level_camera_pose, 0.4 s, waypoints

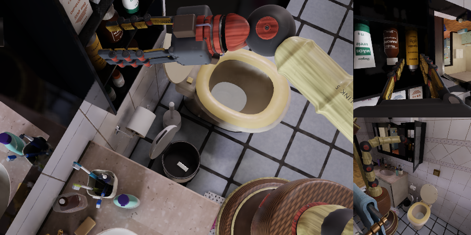R -109 677 327, -95 31 8, -9 0 -100, 48. Camera 2135, 0 97 26, 100 0 0
R473669332405531508491500400048

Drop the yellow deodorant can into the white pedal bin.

R460669333405531508491500400008
